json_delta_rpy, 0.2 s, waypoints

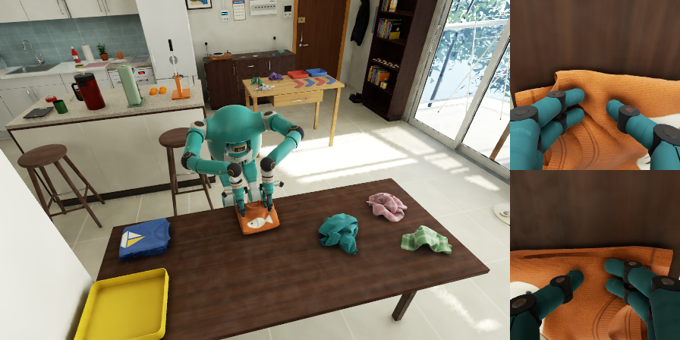R 673 -63 28, 21 6 -98, -98 0 -21, 22, tips 0 -21 146, 12 18 146, -12 19 147. L 671 74 30, 20 -5 -98, 98 0 20, 22, tips 0 20 146, 12 -19 147, -12 -19 147. Base. Camera 1633 -153 959, -81 14 -58, 20 98 -5

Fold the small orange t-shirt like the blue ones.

{"right": {"position": {"x": 0.2, "y": -0.1, "z": -1.7}, "thumb": {"thumb_x": 0.0, "thumb_y": -0.3, "thumb_z": 0.2}, "index": {"index_x": 0.0, "index_y": 3.1, "index_z": 1.0}, "middle": {"middle_x": 0.0, "middle_y": 0.2, "middle_z": 0.2}}, "left": {"position": {"x": 0.1, "y": -0.1, "z": -1.5}, "index": {"index_x": 0.0, "index_y": -0.4, "index_z": -0.3}, "middle": {"middle_x": 0.0, "middle_y": -0.1, "middle_z": -0.4}}}
